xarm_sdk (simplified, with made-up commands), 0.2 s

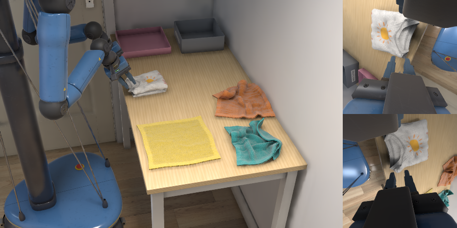R 333 -55 75, 49 7 -87, 87 -5 49, 26. L 337 67 75, 48 -10 -87, -87 1 -49, 26. Base. Camera -22 -1614 1093, 26 76 -60, 94 -33 0
right.set_servo_cartesian([332.6, -54.6, 75.5, 150.5, -4.9, 89.7])
right.set_gripper_position(237)
left.set_servo_cartesian([336.7, 67.0, 74.7, -150.7, -4.8, -93.0])
left.set_gripper_position(232)
base.move(0.0, 0.0, 0.0)

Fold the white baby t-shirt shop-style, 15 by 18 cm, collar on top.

right.set_servo_cartesian([331.9, -59.0, 86.5, 155.2, -4.3, 89.3])
left.set_servo_cartesian([336.7, 72.0, 86.1, -155.3, -4.4, -92.6])
base.move(0.1, 0.0, 0.0)
